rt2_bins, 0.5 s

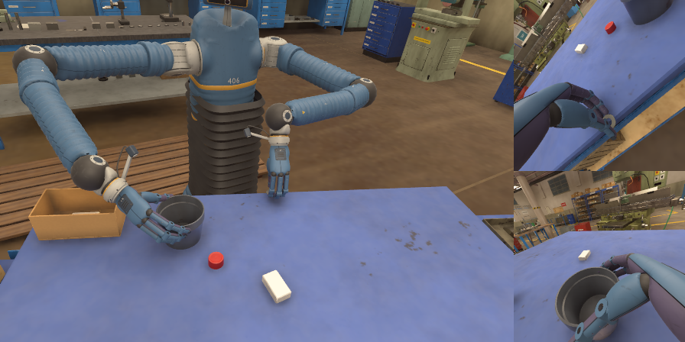R 797 -475 950, 7 81 -58, 100 -8 0, 116, tips 15 -38 132, 23 104 142, 6 101 142, -10 97 138. L 728 -145 889, -9 3 -100, -94 34 9, 30, tips 14 -19 145, 23 -64 143, 6 -64 142, -10 -65 137. Camera 1412 -626 1540, -70 43 -57, 47 88 8

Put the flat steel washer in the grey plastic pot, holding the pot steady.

0 128 128 128 128 128 128 12 128 128 128 128 128 128 128 128 128 128 128 128 125 130 135 119 103 129 188 128 128 128 128 128 127 128 128 128 128 128 128
